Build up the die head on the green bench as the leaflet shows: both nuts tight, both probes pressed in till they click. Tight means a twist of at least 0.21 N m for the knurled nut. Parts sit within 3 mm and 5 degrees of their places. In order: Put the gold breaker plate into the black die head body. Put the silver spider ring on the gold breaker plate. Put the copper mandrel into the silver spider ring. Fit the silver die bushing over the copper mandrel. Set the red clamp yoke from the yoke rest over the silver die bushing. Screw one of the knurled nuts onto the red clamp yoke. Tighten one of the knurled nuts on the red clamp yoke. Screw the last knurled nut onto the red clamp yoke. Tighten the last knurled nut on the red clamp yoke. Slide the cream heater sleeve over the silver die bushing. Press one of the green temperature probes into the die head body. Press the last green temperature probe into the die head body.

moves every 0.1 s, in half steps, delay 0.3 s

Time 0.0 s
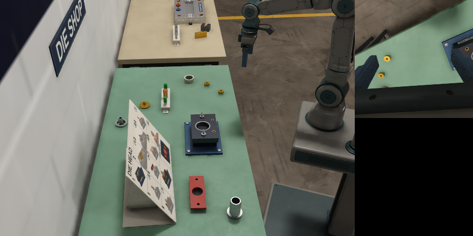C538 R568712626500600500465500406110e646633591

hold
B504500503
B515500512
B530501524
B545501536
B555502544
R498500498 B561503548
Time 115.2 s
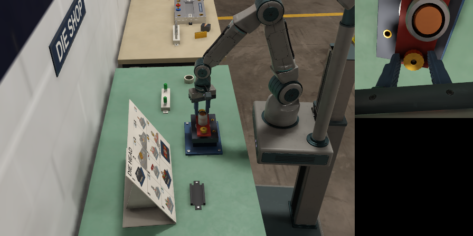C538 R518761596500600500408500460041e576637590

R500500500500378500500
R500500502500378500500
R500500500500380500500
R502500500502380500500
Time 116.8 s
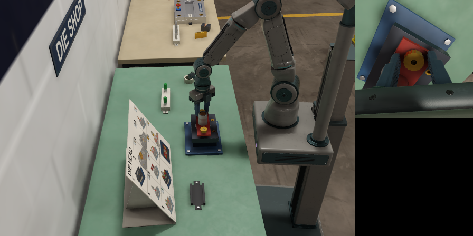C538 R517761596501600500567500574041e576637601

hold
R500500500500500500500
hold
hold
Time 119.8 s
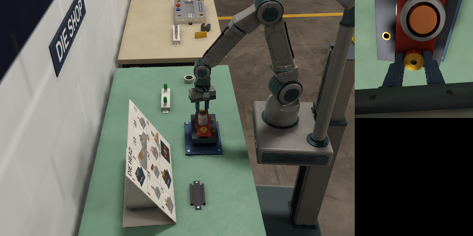C538 R518762596500600500401501488028e576637590

R500500500500614502500
R500500500500588502500
R500500500500556502512
R500500500500528502500
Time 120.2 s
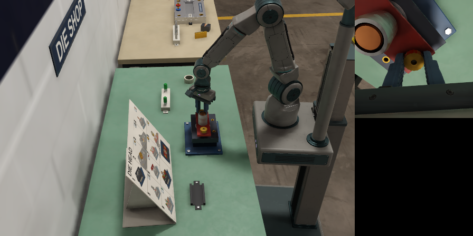C538 R518762596501600500427500568028e576638587

hold
hold
R500498500500490500500
R500500500500450500500
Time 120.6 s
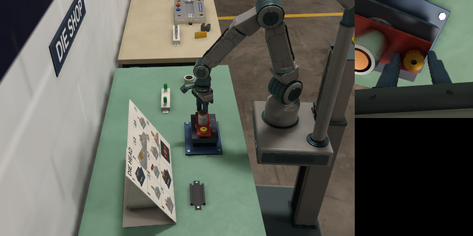C538 R518762596500600500456500590040e576638584

R500500500500408500500
R500500502502384500500
R500500500502380500500
R500500500500380498500
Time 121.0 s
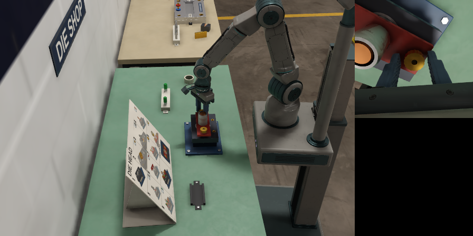C538 R518762596500600500437500578040e576638585

R500500500500380498500
R500500500500378500500
R500500500500378500500
R500498500500380500500
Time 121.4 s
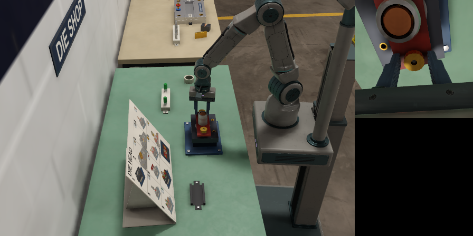C538 R518762596500600500400500503040e576637588

R500498500500380500500
R500500500502380500500
R500500500502378500500
R500500500500378498500
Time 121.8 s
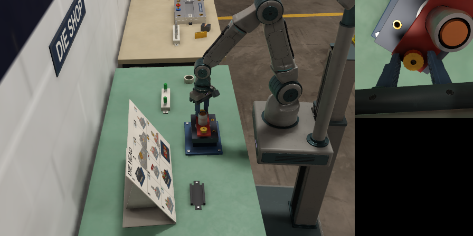C538 R518761596500600500442500419040e576637592

R500500500500380498500
R500500502500380500500
R500500500500380500500
R500500500502378500500
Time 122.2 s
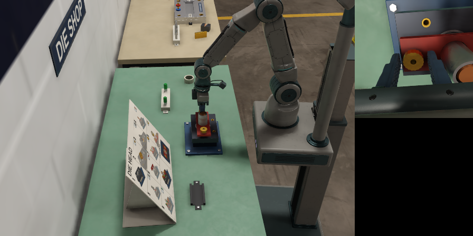C538 R518761596500600500514500401040e576637594

R500500500502378500500
R500500500500380500500
R502500502500380500500
R500500500500380500500
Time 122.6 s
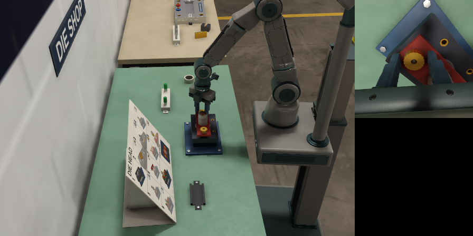C538 R517762596500600500584500446040e576637596

R500500500502378500500
R500500500502378500500
R500500500500384500500
R500500500500412498500
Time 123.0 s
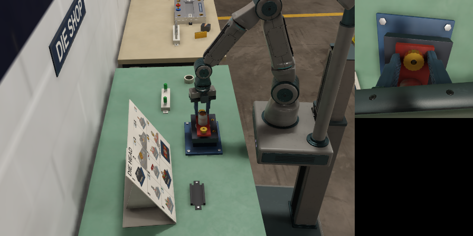C538 R518762596500600500596500529040e576637599

R500500500500444500460
R500500500500474500500
hold
hold
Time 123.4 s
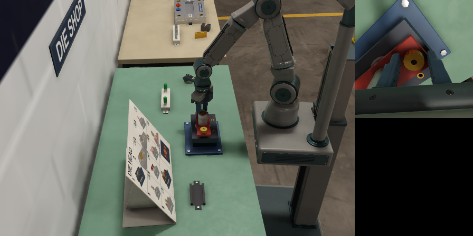C538 R518762596500600500552500585040e576637602

hold
hold
R500500500500548500500
R500500500500596500500
R500500500500620500500
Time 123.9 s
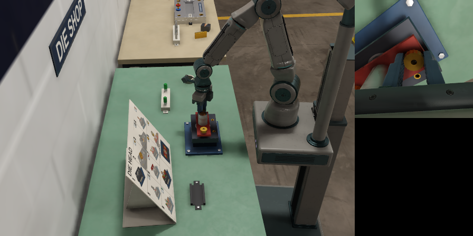C538 R518762596500600500546500589028e576637602

R500500500500620502500
R500500500500620502500
R500500500500620502500
R500500500498622502500
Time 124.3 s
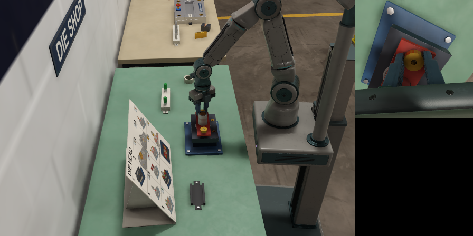C538 R518762596500600500591499542028e576637600

R500500500498622502500
R500500500500620502500
R500500500500620500500
R500500500500620500500
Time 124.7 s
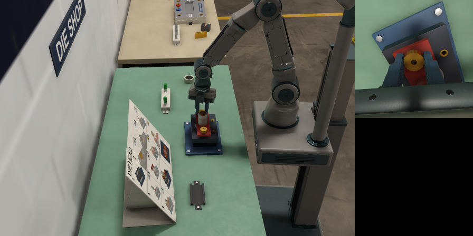C538 R518762596500600500591500458028e576637598

R500500500500620502500
R500500500500620502500
R500500500500622500500
R500500500500622500500
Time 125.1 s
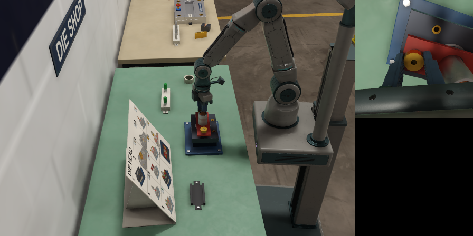C538 R518762596500600500528500404028e576637595

R500500500500620500500
R500500500500620502500
R500500500500620502500
R500500500500622502500
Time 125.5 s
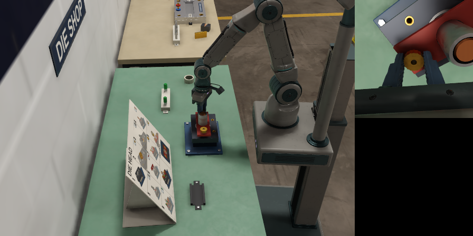C538 R518762596500600500445500417028e576637593

R500500500498620502500
R500500500498612502500
R500500500500602502500
R500500500500590502500
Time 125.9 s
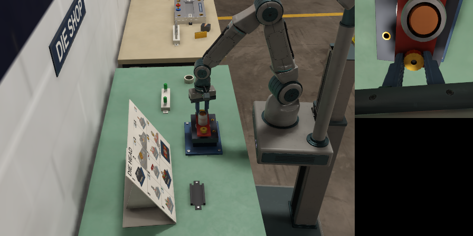C538 R518762596501600501401501488028e576637590

R500500500500580500500e501502482
R500500500500566500500
R500500500500550500500
R500500500500528500500
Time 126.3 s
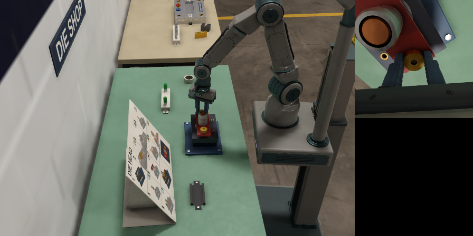C538 R518762596500600500415500553030e576637588

R500500500500512500500
hold
hold
R500500500500500500512
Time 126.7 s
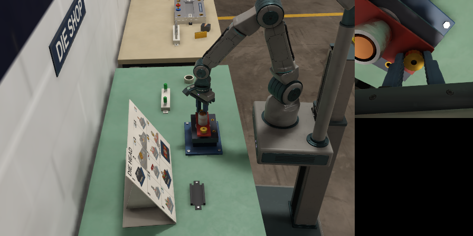C538 R517762596500600500434500575028e576638585

hold
hold
hold
R500498500
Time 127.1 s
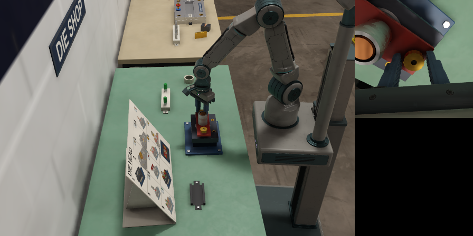C538 R517762596500600500435500576040e576638585

R500486500
R500474504
R499470518500504500500
R496474536500508500500
R492482568500514500500
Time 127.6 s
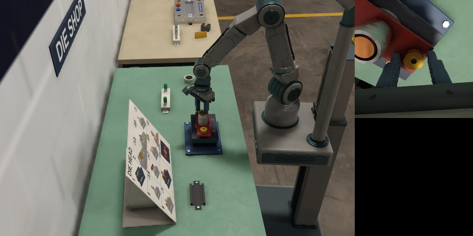C538 R517760596500600500435500576040e576638585

R489490596500518500500
R488500612500522500500
R486504617500526500500
R488508618500528500500
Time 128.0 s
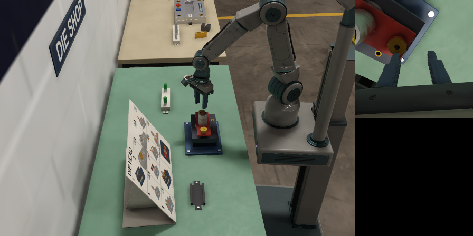C538 R516755606500600500440500580040e579637588

R488510618502530500540
R488512618502530500500
R486514615502532500500
R486516615500532500500
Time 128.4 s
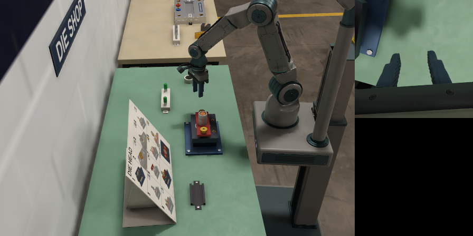C538 R514757633500600500459500591055e568640594

R488518616500532500500
R488520616502532502500
R488522616502530502500
R486526613500528500500
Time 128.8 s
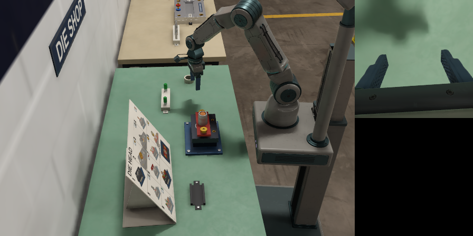C538 R511759654501600500478501598080e558645600

R486528613500528500500
R486534609502526500500
R488536604502524500500
R489540586502518502500
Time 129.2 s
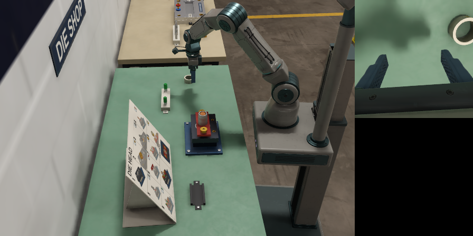C538 R509764677501600499499501600080e546655612

R493538564500512502500
R496528534
R499518514502502500500
hold
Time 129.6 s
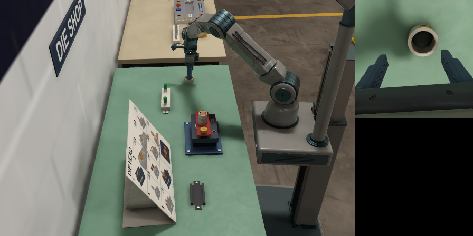C538 R507772697500600500515500599080e538668626

hold
R500500500
hold
R498502500
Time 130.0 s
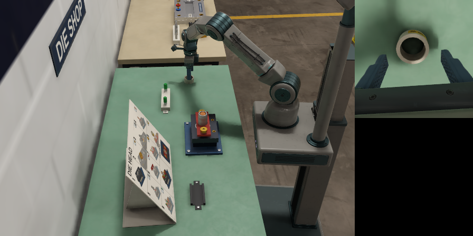C538 R507775700500600500517500599080e536672630

R494508500
R490516499
R492530500
R496540500
R498536500
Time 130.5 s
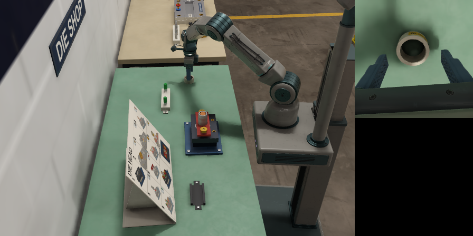C538 R506777700500600500517500599080e536673630

R500522500
R500508498
hold
hold
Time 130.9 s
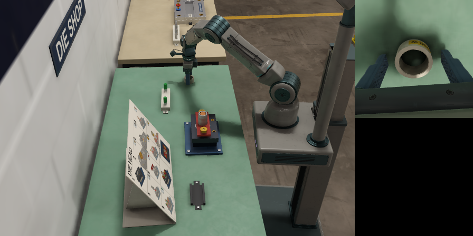C538 R505783701500600500517500599080e534677632

R500500500500500500460
R500500500500500500460
R500500500500500500460
R500500500498500500460
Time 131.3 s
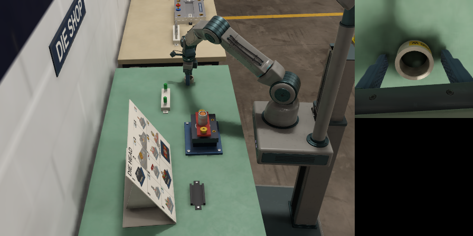C538 R505784700500600501517499599080e534677632

R500500500500500500490
R500500500500500500490
R500500500500500500490
hold
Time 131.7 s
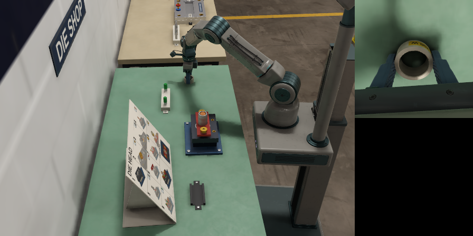C538 R505784700500600500517500599052e534677632

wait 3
R500490498500496500500
R503478490500490500500
R504464468500474500500
R507456444500454500500
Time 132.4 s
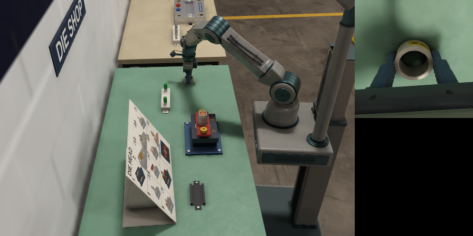C538 R505784700500600500517500599052e534677632

R508452420500432500500
R511452408500416500500
R511454402500406498500
R511456402500402498500
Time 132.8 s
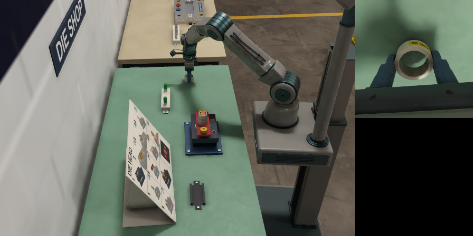C538 R506778694500600500498500600052e537670628

R511460406500400498500
R511464408498398498500
R511466412498398498500
R511468412498398498500
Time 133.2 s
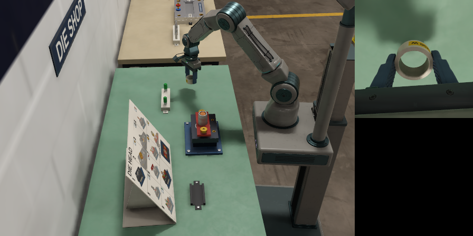C538 R508769675500600501438499578052e548656617

R511468414500398500500
R510470416500398500500
R510472416500400498500
R510472416500400498500
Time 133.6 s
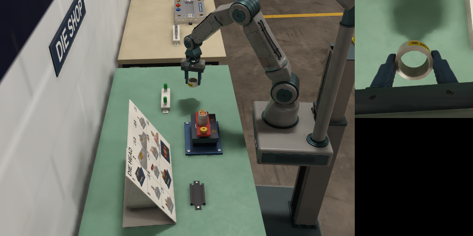C538 R510761656500600500401500516052e560646611

R508472416500398498500
R511472414500398500500
R509474412498398500500
R509474410498398498500
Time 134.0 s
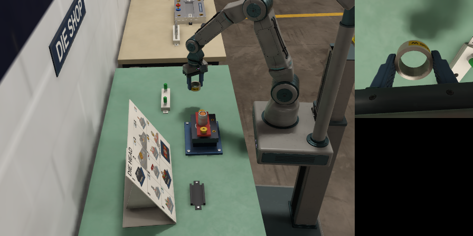C538 R512756639500600501416500446052e571640606

R511474408500398498500
R511474404500400500500
R513476401500400500500
R512476396500402500500
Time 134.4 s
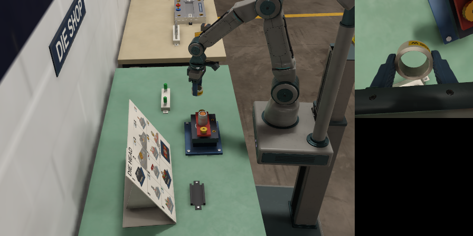C538 R513750621500600500474500403052e579636601

R512480394500408498500
R512486396500418498500
R511498414498436500500
R507506436498456500500
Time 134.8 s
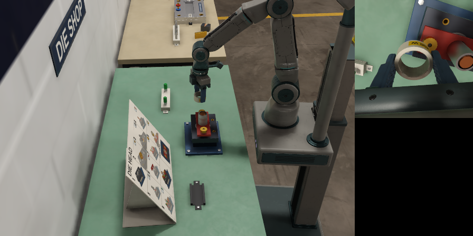C538 R516745600500600500544501410052e587634597

R504512464498476500500
R501512484
hold
hold
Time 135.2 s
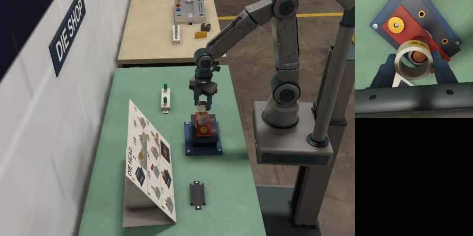C538 R518744582500600500581500441052e588634594

hold
R500508500
R498516500
R500520500
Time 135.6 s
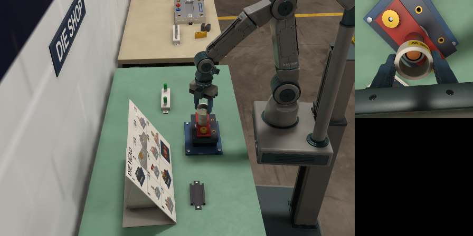C538 R518746580500600500583500444052e587634594

R500520500
R500528500
R500536500
R500542502
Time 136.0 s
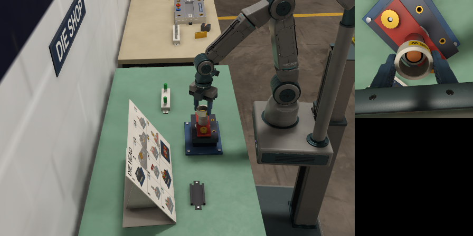C538 R518748580500600500583500444052e585635594

R500542502
R500536500
R500526500
R500512500
